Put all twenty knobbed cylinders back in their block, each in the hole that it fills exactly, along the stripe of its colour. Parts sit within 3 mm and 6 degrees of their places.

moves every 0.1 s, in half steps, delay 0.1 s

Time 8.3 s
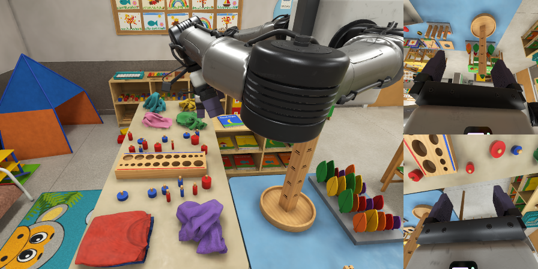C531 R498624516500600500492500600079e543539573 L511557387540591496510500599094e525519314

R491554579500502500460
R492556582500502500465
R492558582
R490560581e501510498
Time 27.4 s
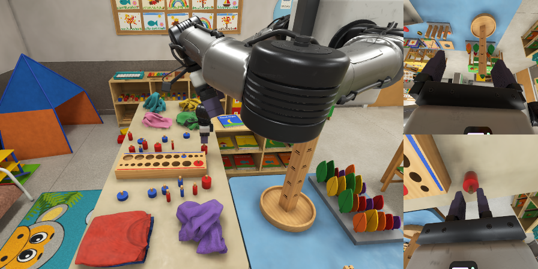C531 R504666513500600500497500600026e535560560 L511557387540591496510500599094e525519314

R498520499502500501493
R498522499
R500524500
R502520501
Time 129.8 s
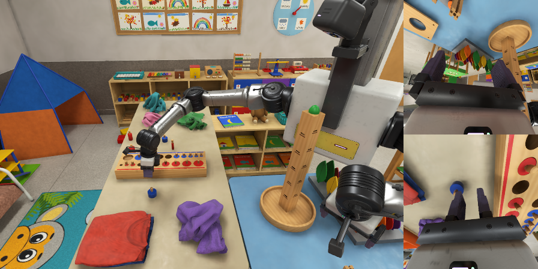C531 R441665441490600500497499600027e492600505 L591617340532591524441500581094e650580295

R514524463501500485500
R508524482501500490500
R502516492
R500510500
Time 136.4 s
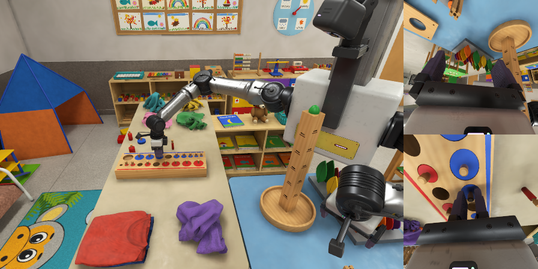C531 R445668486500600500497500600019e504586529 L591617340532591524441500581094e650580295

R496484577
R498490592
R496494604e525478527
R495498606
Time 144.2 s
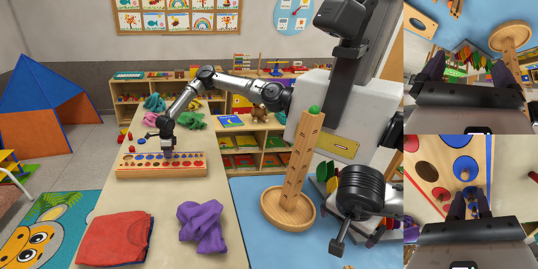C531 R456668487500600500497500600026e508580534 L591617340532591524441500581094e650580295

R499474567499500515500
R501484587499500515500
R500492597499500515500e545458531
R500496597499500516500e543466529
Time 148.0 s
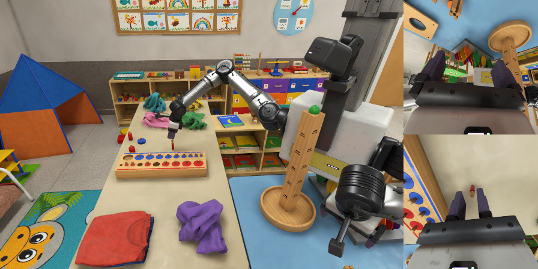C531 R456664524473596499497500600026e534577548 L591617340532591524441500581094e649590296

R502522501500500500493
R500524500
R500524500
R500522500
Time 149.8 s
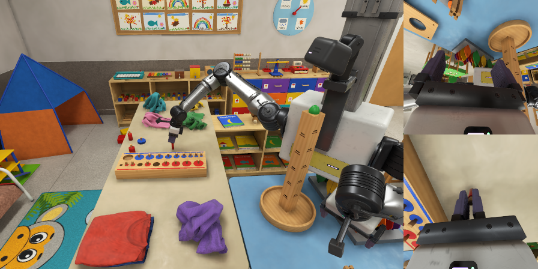C531 R456671524472596499497500600011e531580547 L591617340532591524441500581094e649590296

R485442487
R471434474
R456434460
R444440446
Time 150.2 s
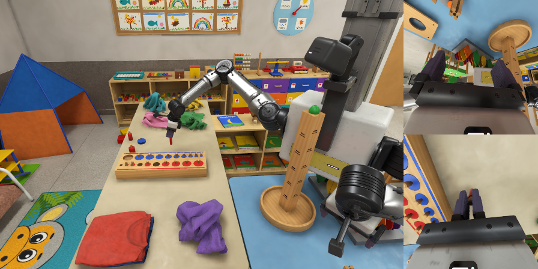C531 R453660521472596499497500600011e533577547 L591617340532591524441500581094e649590296

R436450439
R429466433
R424478429
R424488429
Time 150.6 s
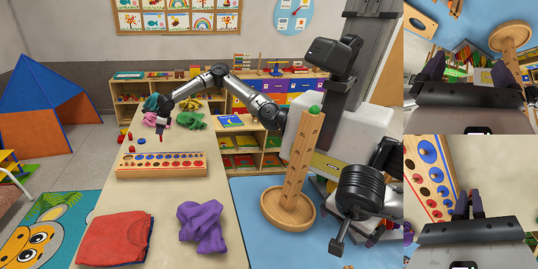C531 R440650509472596499497500600011e524582543 L591617340532591524441500581094e649590296

R424494429
R424500429
R422502428
R423502427
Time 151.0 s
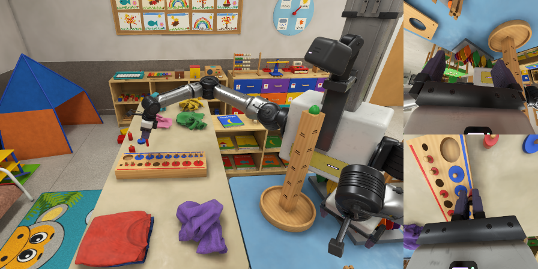C531 R425648494473596499497500600011e509597534 L591617340532591524441500581094e649590296

R423500427
R424500429e440566394
R427500434
R437508442
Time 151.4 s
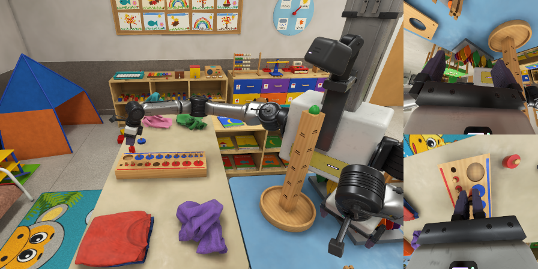C531 R409649480473596499497500600011e495615514 L591617340532591524441500581094e649590296

R450522452
R468532471
R482534486
R492526498
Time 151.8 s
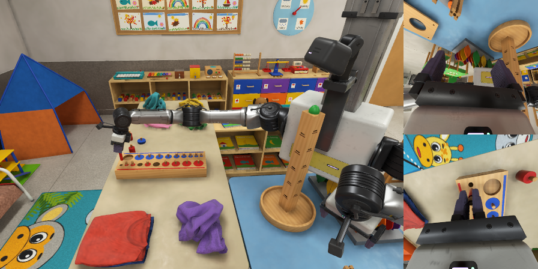C531 R399652470473596499497500600011e488619496 L591617340532592524441500581094e649590296

R496516501
R497508501
hold
R500500500
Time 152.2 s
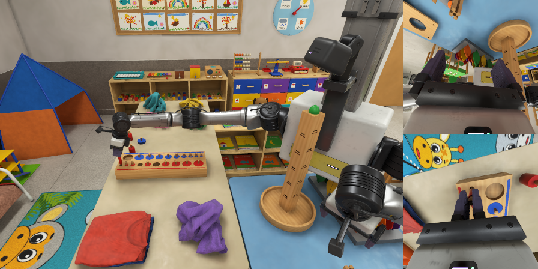C531 R398656469472596499497500600011e488621495 L591617340532591524441500581094e649590296

hold
hold
R500504500
R500508500
R500512500
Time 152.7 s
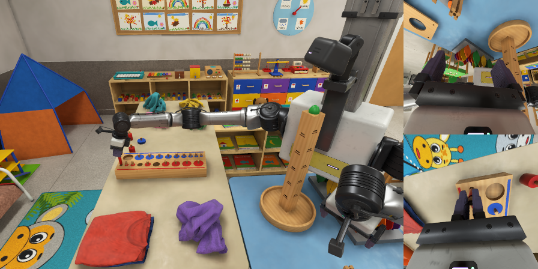C531 R398657469472596499497500600011e488621495 L591617340532591524441500581094e649590296

R500514500
R500522500
R500530500
R501532498
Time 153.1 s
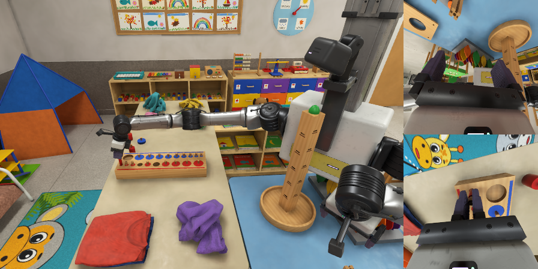C531 R398661469472596499497500600011e488622495 L591617340532591524441500581094e649590296

R500528500
R500524500
R500522500
R500522500
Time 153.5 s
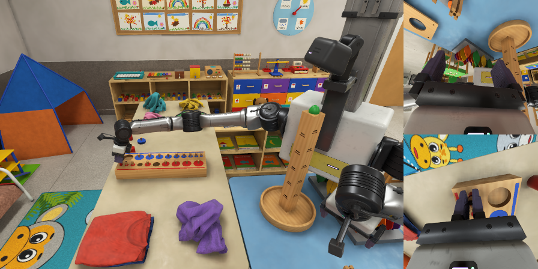C531 R398666469472596499497500600011e488624494 L591617340532591524441500581094e649590296

R500520500500500500510
R500512500500500500508
R500504500
hold
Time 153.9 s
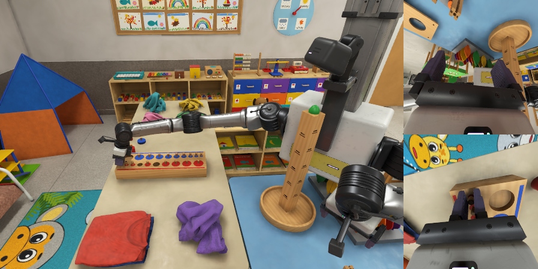C531 R398670469472596499497500600016e488626494 L591617340532591524441500581094e649590296

R500498500500500500506
R500486500
R499472504
R500466525
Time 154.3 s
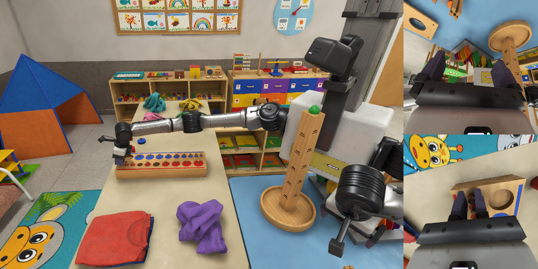C531 R398668469472596499497500600021e488625494 L591617340532591524441500581094e649590296

R502472553
R502480585
R503488600
R505494609
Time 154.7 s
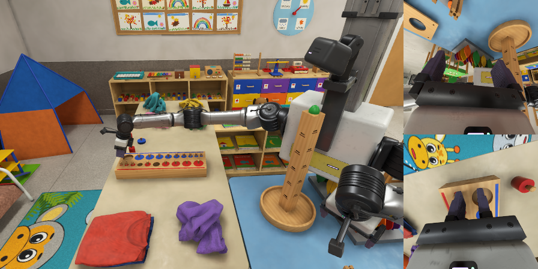C531 R398663482472596499497500600027e490623500 L591617340532591524441500581094e649590296

R505498609
R504500598
R502502585
R502504566
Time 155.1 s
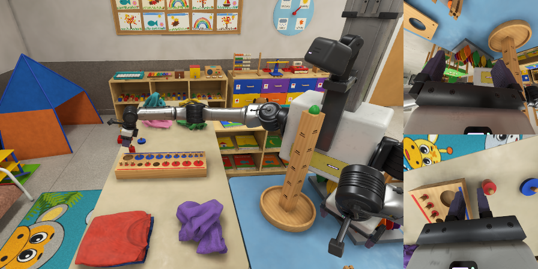C531 R399662502472596499497500600027e493620509 L591617340532591524441500581094e649590296

R501506549
R501508528
R500508513
R499506504
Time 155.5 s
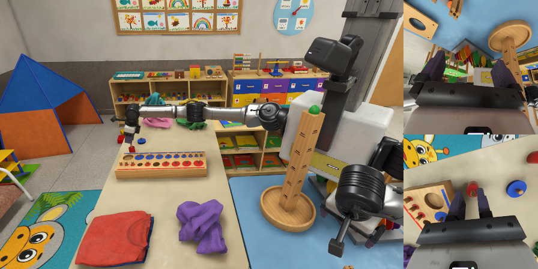C531 R399664511472596499497500600027e493619510 L591617340532591524441500581094e649590296

hold
hold
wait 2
R500506500
R500514500
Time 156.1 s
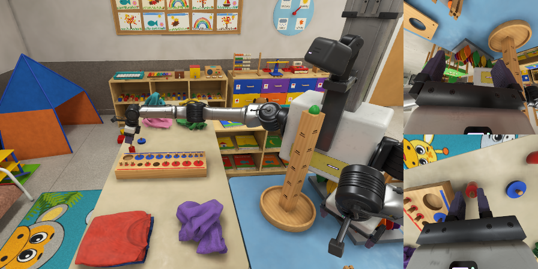C531 R399664512472596499497500600027e493619510 L591617340532591524441500581094e649590296

R500520500
R500522500498500499492
R500524500
R500524500500500500500
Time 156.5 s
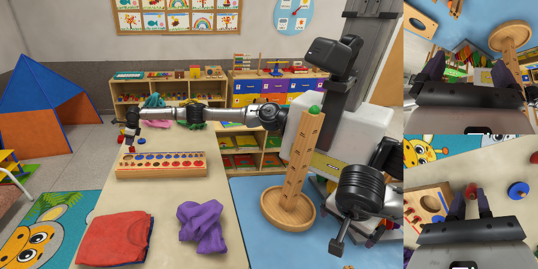C531 R399667512472596499497500600027e493621509 L591617340532591524441500581094e649590296

R501520503
R500516500
R500508500
hold
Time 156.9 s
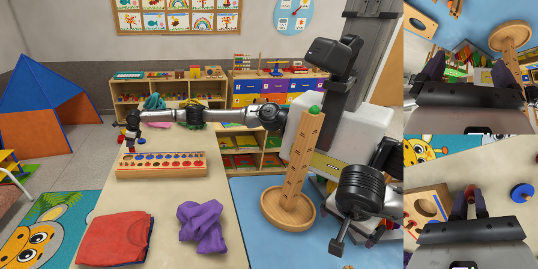C531 R399672512472596499497500600019e493622508 L591617340532591524441500581094e649590296

hold
R500500500500500500481
hold
hold
hold
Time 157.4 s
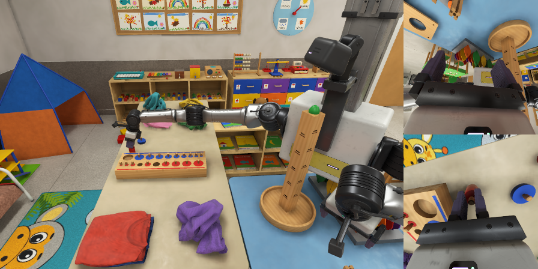C531 R399672512472596499497500600019e493622508 L591617340532591524441500581094e649590296

hold
hold
R500498500
R500488500
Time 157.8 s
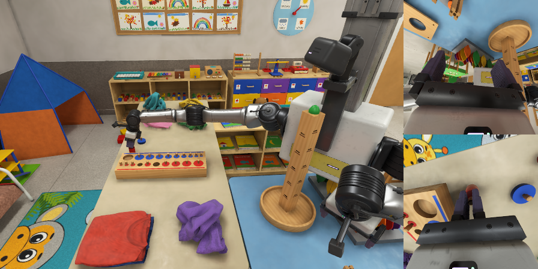C531 R399672512472596499497500600011e493622508 L591617340532591524441500581094e649590296

R503474499
R506456494
R514442488
R528434473e524462554
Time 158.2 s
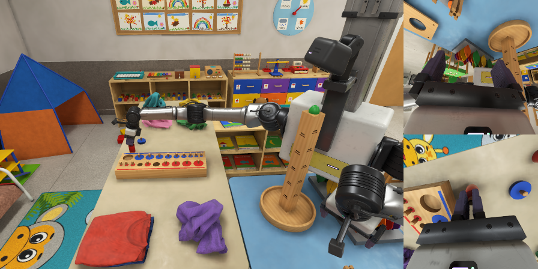C531 R400666511472596499497500600011e494621511 L591617340532591524441500581094e649590296

R543436459e532452563
R555446446
R564456439
R570470432
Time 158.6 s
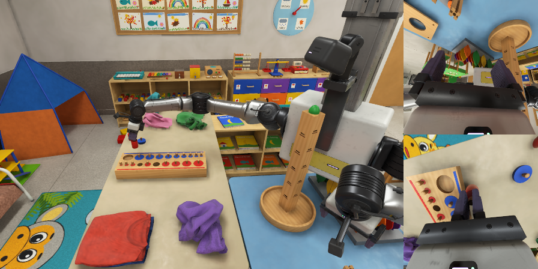C531 R409654502472596500497499600011e500612522 L591617340532591524441500581094e649590296

R573480431
R573490429
R573498429
R572504429e513480513
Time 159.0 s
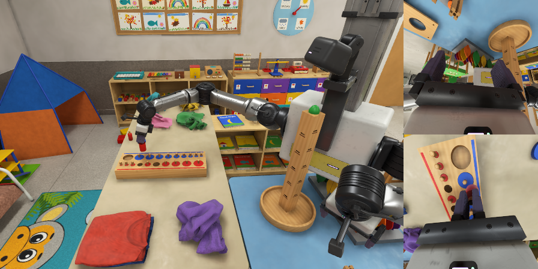C531 R424650488472596499497500600011e506601530 L591617340532591524441500581094e649590296

R568508434e510492509
R562512440
R552514450
R537520464
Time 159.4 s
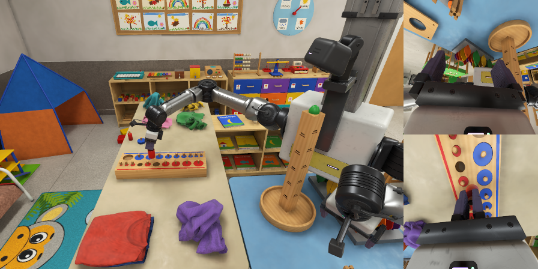C531 R437652475472596499497500600011e508598532 L591617340532591524441500581094e649590296

R524522476
R513520487
R504514495
R498508499
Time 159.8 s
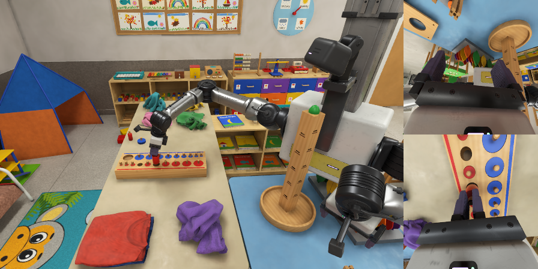C531 R442656471472596499497500600011e507598532 L591617340532591524441500581094e649590296

hold
R500500500
hold
R500500500
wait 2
R500504500
R500508500
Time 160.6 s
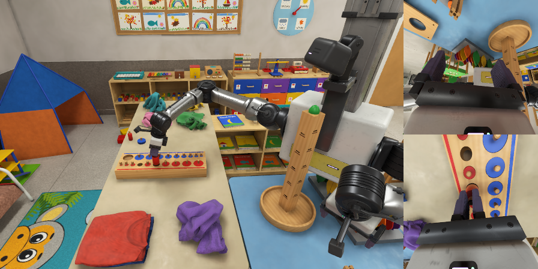C531 R441657471472596499497500600011e507599532 L591617340532591524441500581094e649590296

R500512500
R500514500
R500522500
R500530500
